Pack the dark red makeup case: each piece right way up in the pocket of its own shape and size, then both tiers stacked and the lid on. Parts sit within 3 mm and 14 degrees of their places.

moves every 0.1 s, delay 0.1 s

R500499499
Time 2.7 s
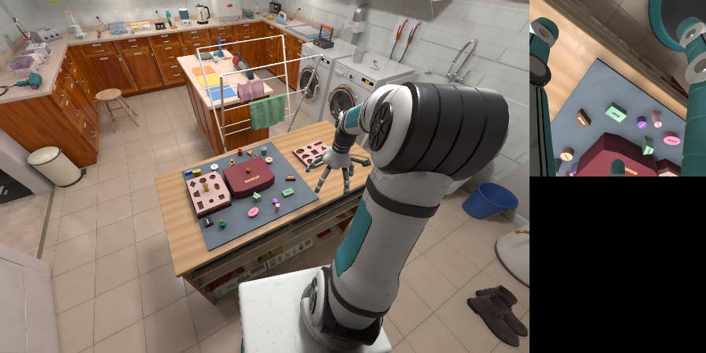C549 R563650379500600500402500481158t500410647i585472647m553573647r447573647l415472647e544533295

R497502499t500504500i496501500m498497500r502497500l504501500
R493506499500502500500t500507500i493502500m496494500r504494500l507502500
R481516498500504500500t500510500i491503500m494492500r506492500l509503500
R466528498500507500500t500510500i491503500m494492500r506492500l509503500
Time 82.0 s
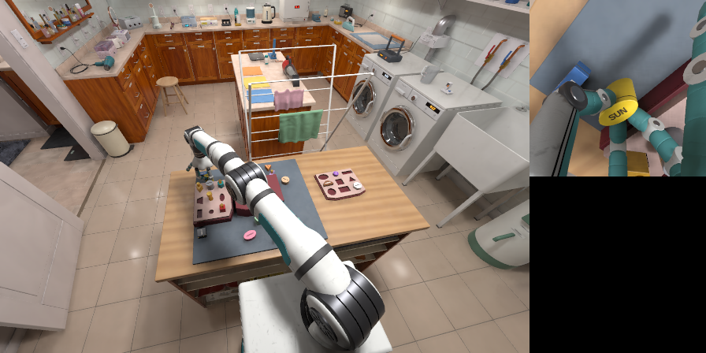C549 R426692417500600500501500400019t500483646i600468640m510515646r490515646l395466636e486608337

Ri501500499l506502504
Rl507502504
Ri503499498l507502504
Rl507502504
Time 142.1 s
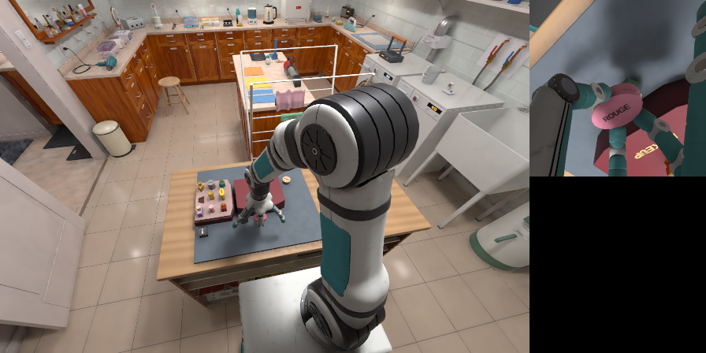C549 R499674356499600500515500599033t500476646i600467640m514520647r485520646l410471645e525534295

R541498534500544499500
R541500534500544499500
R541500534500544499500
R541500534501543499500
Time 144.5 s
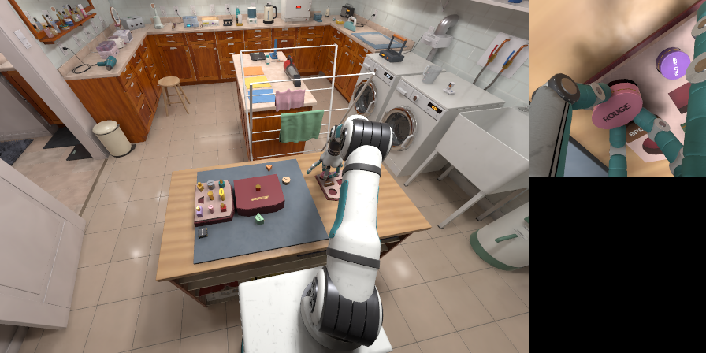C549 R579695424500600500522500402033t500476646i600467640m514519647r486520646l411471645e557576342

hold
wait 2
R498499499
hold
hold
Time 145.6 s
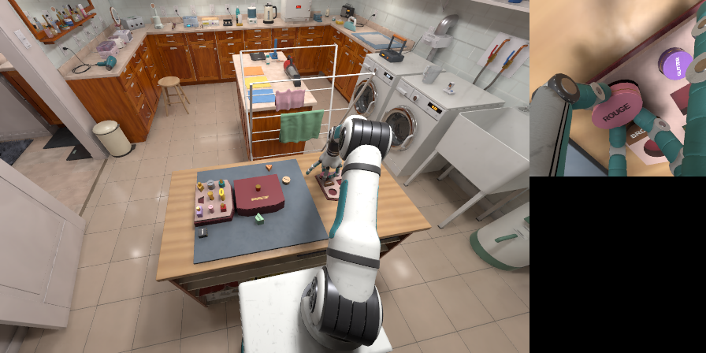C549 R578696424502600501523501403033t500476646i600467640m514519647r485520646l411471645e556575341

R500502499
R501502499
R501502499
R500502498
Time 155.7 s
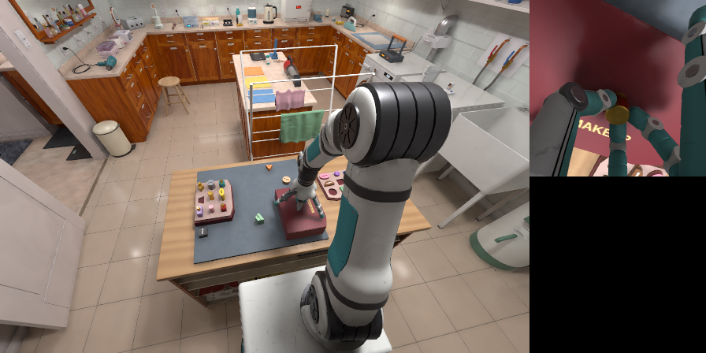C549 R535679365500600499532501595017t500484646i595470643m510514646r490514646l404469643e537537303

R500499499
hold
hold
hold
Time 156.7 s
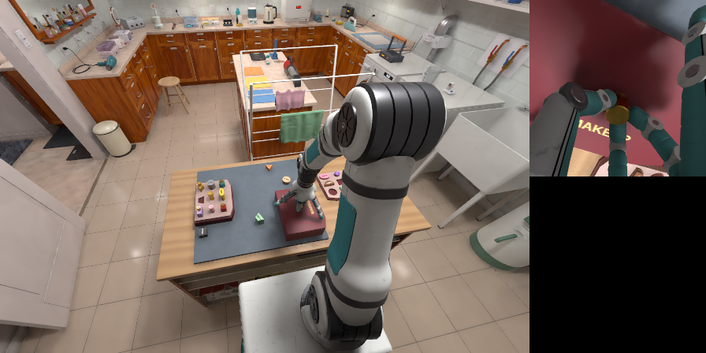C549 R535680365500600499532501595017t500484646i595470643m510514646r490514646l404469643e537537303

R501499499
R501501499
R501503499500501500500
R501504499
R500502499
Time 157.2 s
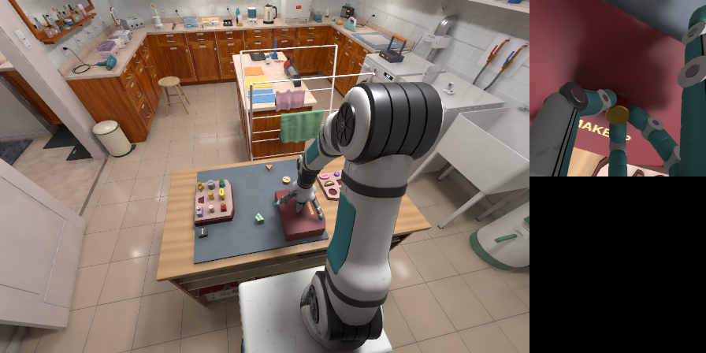C549 R535682365500600499533501594017t500484646i595470643m510514646r490514646l404469643e537538305

R500500499
hold
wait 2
R501499500t500516491i502499499m492488492r508488492
Rt500501500i501500500m500499500r500499500
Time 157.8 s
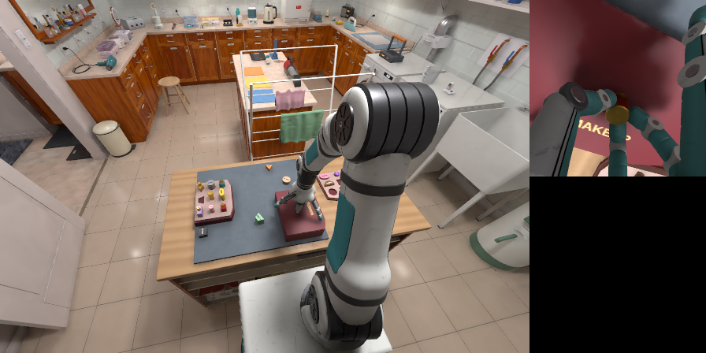C549 R535682365500600499533501594018t500484646i595470643m510514646r490514646l404469643e536538305

Rt500499500m500501500r500501500
hold
Rt500500499m500500499r500500499
Rt500499499i502499499m500500499r500501499l499500499
Rt500495499i505498497m503504499r497504499l496499497
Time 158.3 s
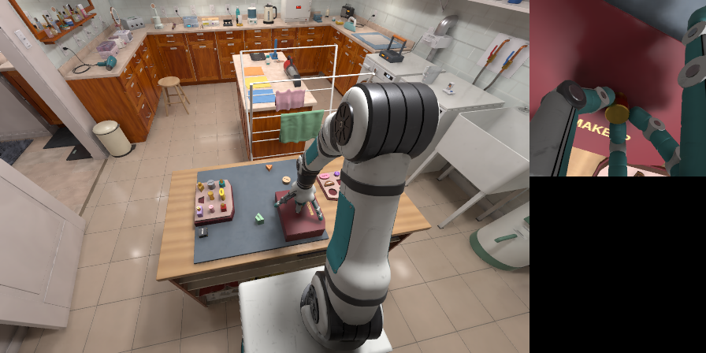C549 R535682366500600499533501594023t500481647i595470644m511515646r488516646l405469643e536538305

Rt500494499i510496493m504505500r496505500l490497493
Rt500495500i513495490r497504501l488496492
Rt500498501i510496492m502502501r499501501l489496491
R501495498i505498496l492497493
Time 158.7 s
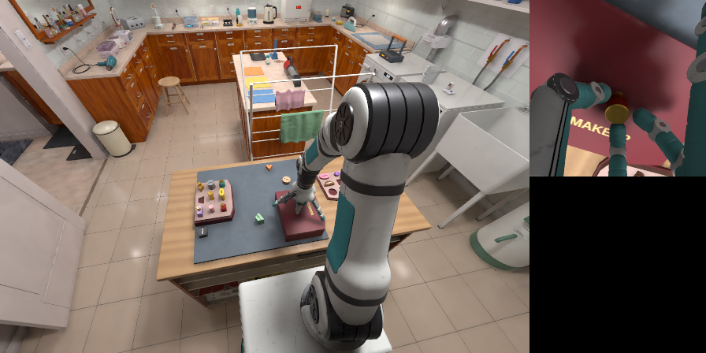C549 R535682366500600499533501594034t500475646i606465635m515520646r485520647l393465634e536538305

R501489498i505499496l496499497
R498485498500501500500t500498500i505499495m501501500r499501500l494498494
R492485498499503500500i504499496l496499496
R478489497500508500500i504499496
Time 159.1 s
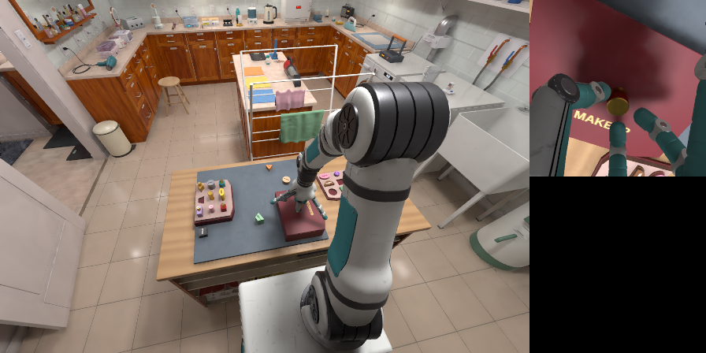C549 R533677365500600499535501594036t500474647i609465632m515521647r485521647l388464630e536536301

R461495493500515500500i502499498
R447498491500521500500
R439499490501524500500i502499498
R439500489501524500500i504499496
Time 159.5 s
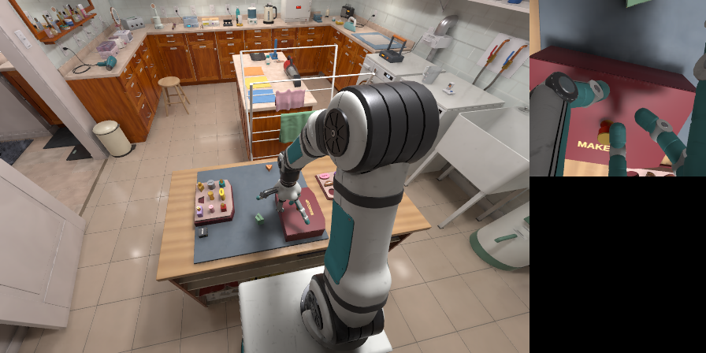C549 R512676362501600499560500580037t500473647i609465633m516521647r485521647l387464629e529535299

R443501490500522501500
R456503492500518501500
R474508495500511501500i502499498
R489508498500505501500
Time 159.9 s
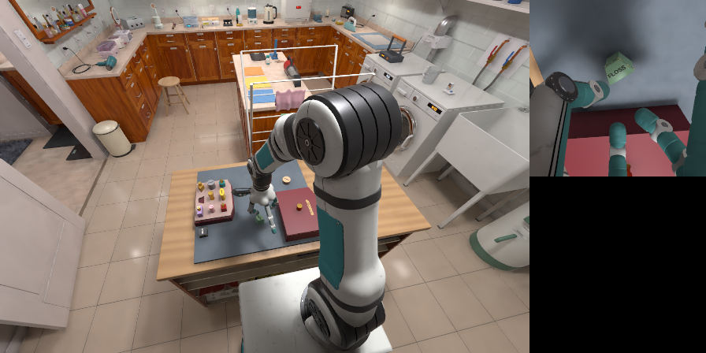C549 R493678359501600500578499562037t500473647i610465632m516521647r485521647l387464629e521537300

R497504499500502501500
Ri504499496
hold
hold
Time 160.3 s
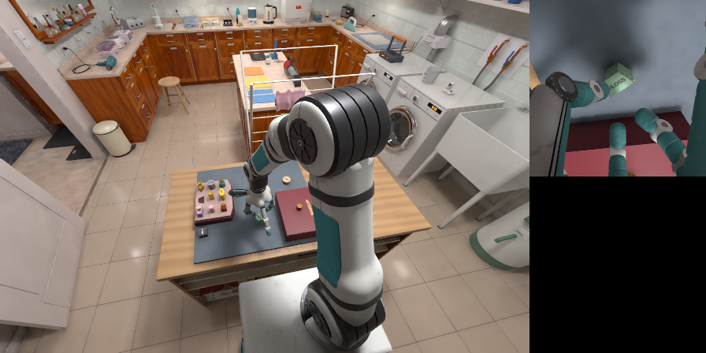C549 R492679359500600500579500561037t500473647i610465632m516521647r485521647l387464629e520538301

R501502499
R501506499
R501515499
R502524499
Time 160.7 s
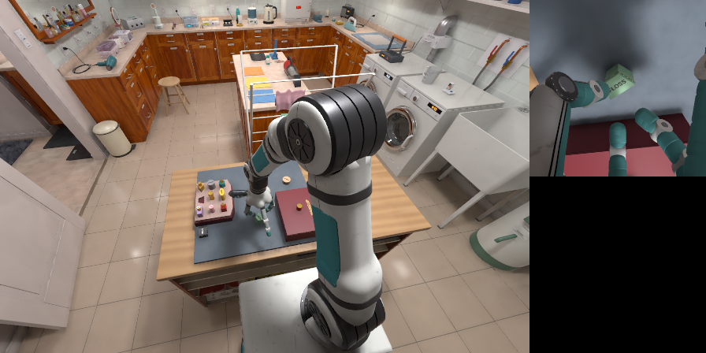C549 R492682359500600500579500561037t500473647i610465632m516521647r485521647l387464629e519539304

R502528499
R501527499
R501518499
R501509499t500502500i503499497m499499500r501499500
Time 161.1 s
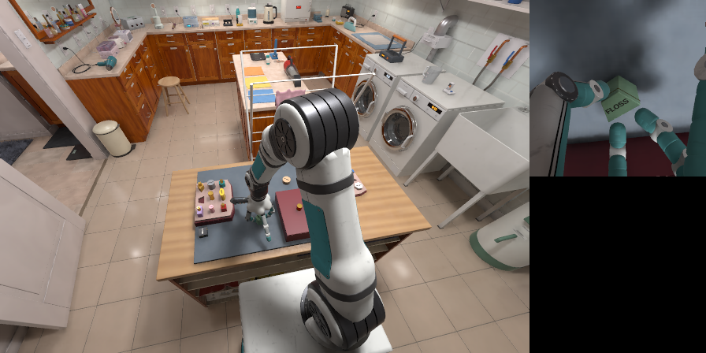C549 R492693359501600499579500561037t500473647i610465632m516521647r485521647l387464629e516544311

Rt500505500m497496500r503496500
R501500499t500505500
Rt500505500m497496500r503496500
Rt500505500m497496500r503496500
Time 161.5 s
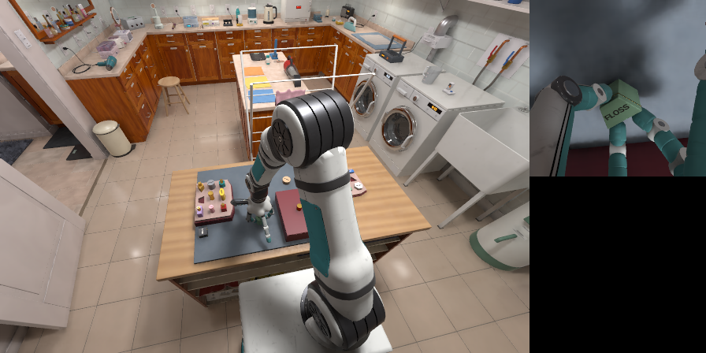C549 R492694359500600500579500561029t500478647i610465632m513518647r487518647l387464629e515544312

Rt500506497i502499498m497496497r503496497l501500501
Rt500511493i499500501m494491494r506491494l505501504
Rt500516490i496501504m492488491r508488491l506502505
Rt500515491i494502505m493489493r507489493l506502505
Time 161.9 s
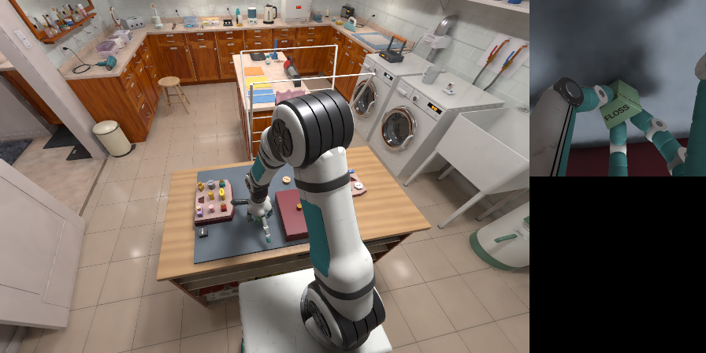C549 R492694359500600500579500561024t500480646i609465633m511517645r489517646l391465632e515544312

Rt500515492i493502505m494489494r506489494l506502505
Ri494502505m495489495l506502505
Ri494502504r504489495l506502504
Ri494502504l506502504
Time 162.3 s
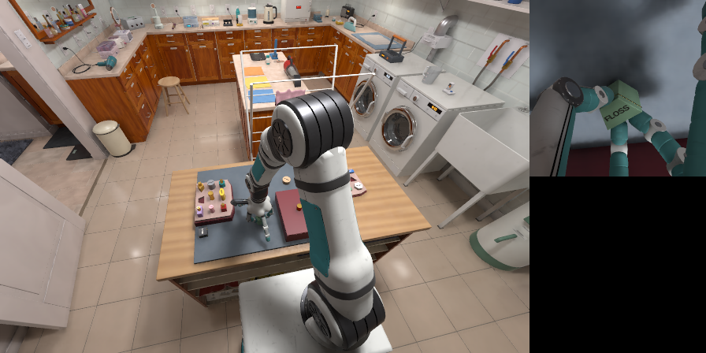C549 R492694359500600500579500561023t500480646i601467639m510517646r490517645l398467638e515544312

R500498500i496501502m496488494r504488494l506502504
R496493501500501500500i496501502l507502504
R489485503500502501500i496501502l507502504
R473472508500504501500i495502503r504488494l507502504
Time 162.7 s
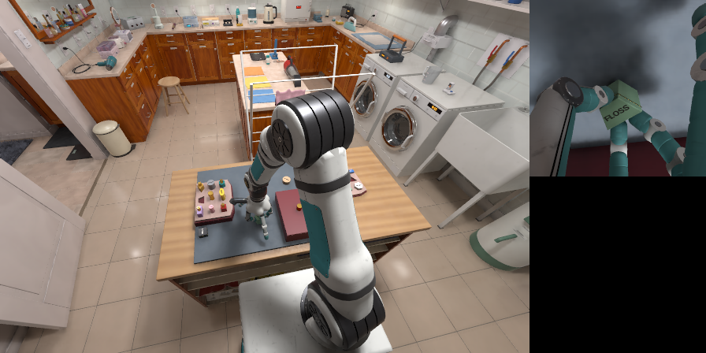C549 R489691360500600500580500560023t500480646i595469642m511516646r490516645l406469642e515543310

R457460514500506500500
R446452518501508500500
R441451519500510501500
R439454519500512502500t500516491i499500500m497488494r503488494l501501500
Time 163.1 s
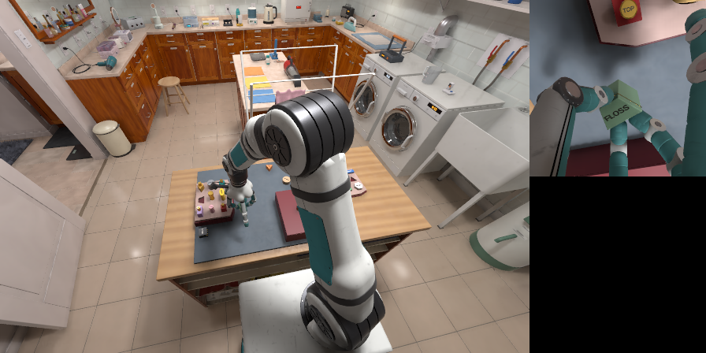C549 R467672367500600500587500550023t500480646i592470644m511516646r490516645l410471645e511542305

R439460519500512501500
R439476519500513501500
R439494520500513501500i498500501m498487494r502487494
R444515518500513502500
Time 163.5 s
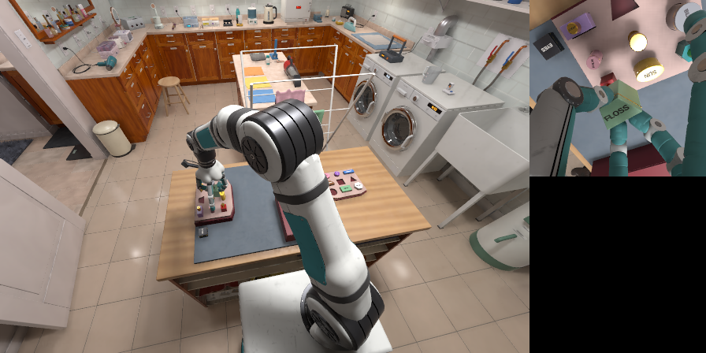C549 R437663377499600500595501530023t500480646i590471645m511516645r489516645l411471645e500549309

R451530516500512502500
R468539510501508501500
R483540505501504501500
R495530501
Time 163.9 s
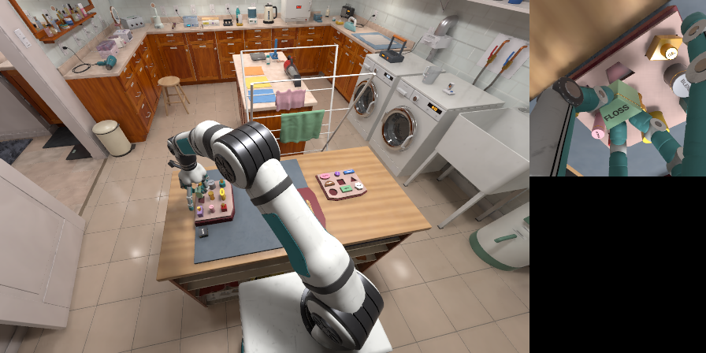C549 R425677381499600500598501519023t500480646i589471645m511516645r489516645l411471645e489564317

R501517500
R503506499
Rm499487494r501487494
hold
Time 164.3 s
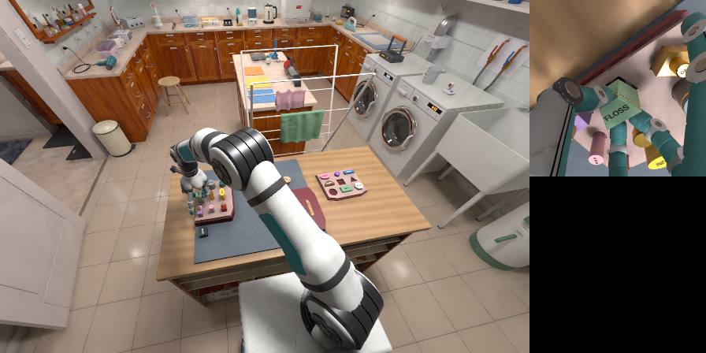C549 R425682381498600501598502519023t500479646i589471645m511516645r489516645l411471645e487566318

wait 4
Rm500487494r500487495
hold
hold
R502499500500500501500
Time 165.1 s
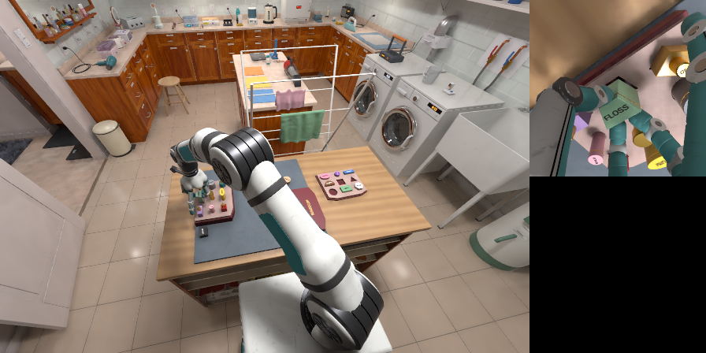C549 R425682381498600501598502520023t500479646i589471645m511515645r489515645l411471645e487566318

R502501500500499502500
R502502500
R502502500
R501502499
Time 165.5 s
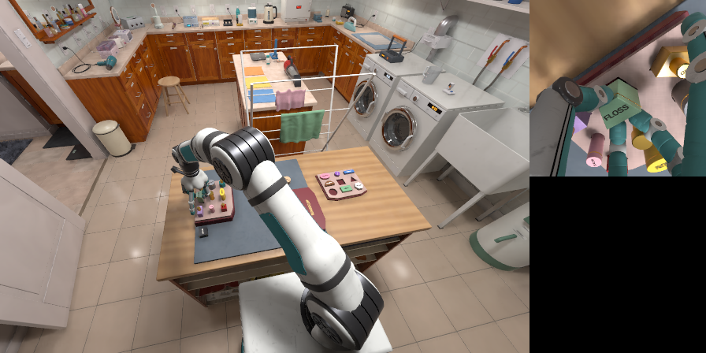C549 R425683381496600501598504520023t500479646i589471645m511515645r489515645l411471645e488566318

R501502499m501487495r499487495
R501503499
R502503499
R502504499
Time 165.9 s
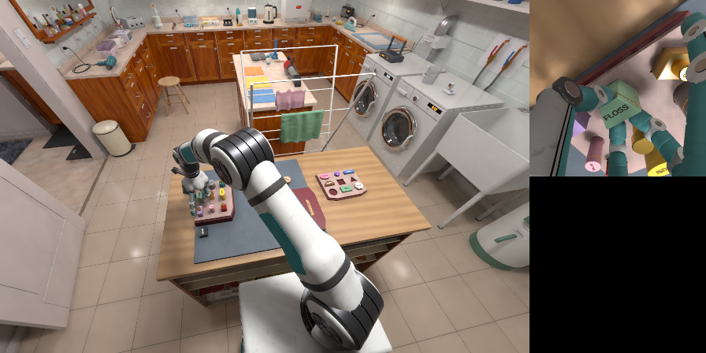C549 R425684381496600501598504520023t500479646i589471645m511515645r489515645l411471645e487567319

R501503499
R501502499
hold
hold
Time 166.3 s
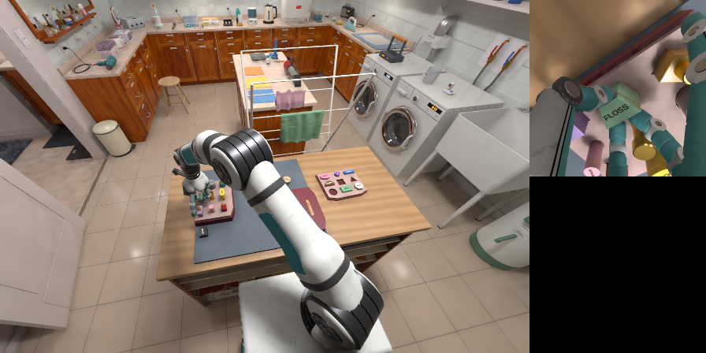C549 R425686381496600501598504520023t500479646i589471645m511515645r489515645l411471645e487568319

hold
Rt500509496m500494498r500494498
Rt500499500m500499500r500499500
Rm501500500r499500500
Rm501501500r499501500
